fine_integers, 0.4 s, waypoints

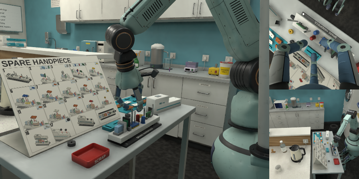R 326 180 107, 0 -39 -92, -2 92 -39, 41, tips 0 -28 146, 25 14 146, -25 14 147. Base. Camera -75 800 327, 53 -82 -22, -83 -55 4
32629,18041,10713,259,-30711,6262,4090,0,-2797,14636,2507,1389,14646,-2524,1371,14686,0,0,0

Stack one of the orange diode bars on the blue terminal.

38414,11845,13655,136,-30973,4866,4162,0,-2805,14661,2537,1423,14649,-2558,1404,14689,0,1,0
